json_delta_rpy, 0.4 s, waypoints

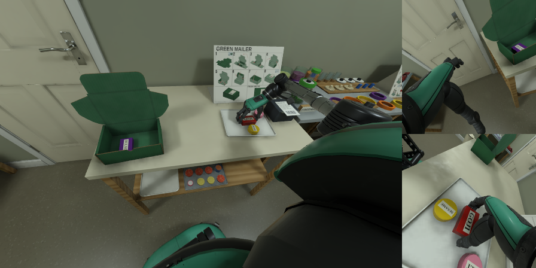R 442 -542 20, -1 2 -100, 31 95 1, 84, tips 15 -3 124, 24 96 125, 6 97 125, -10 40 66, -22 39 60. L 433 328 172, 13 -16 -98, -97 19 -17, 96, tips 16 36 106, 21 -130 107, 4 -130 108, -13 -131 105, -31 -125 83. Base. Head -30 42. Camera 130 -42 483, 55 -37 -75, -50 -87 7

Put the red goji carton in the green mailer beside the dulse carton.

{"right": {"position": {"x": 0.0, "y": 0.0, "z": 0.3}, "rotation": {"roll": -0.2, "pitch": -0.2, "yaw": -0.6}, "grip": 0.71, "thumb": {"thumb_x": 0.1, "thumb_y": 8.4, "thumb_z": 0.0}, "index": {"index_x": 0.0, "index_y": -9.5, "index_z": -0.1}, "middle": {"middle_x": 0.0, "middle_y": -8.2, "middle_z": -0.2}, "ring": {"ring_x": 0.0, "ring_y": 0.1, "ring_z": -0.4}, "little": {"little_x": 0.2, "little_y": 0.0, "little_z": 0.1}}, "left": {"position": {"x": 0.0, "y": 0.0, "z": -0.1}, "rotation": {"roll": -0.3, "pitch": 0.4, "yaw": 0.1}, "thumb": {"thumb_x": -0.1, "thumb_y": 0.1, "thumb_z": -0.1}, "index": {"index_x": -0.1, "index_y": -0.2, "index_z": -0.1}, "middle": {"middle_x": 0.1, "middle_y": 0.9, "middle_z": 0.6}, "ring": {"ring_x": 0.2, "ring_y": 0.7, "ring_z": 0.9}, "little": {"little_x": -0.2, "little_y": -0.6, "little_z": -0.3}}, "base": {"forward": 0.2, "left": 0.3, "turn_left": 0.0}}
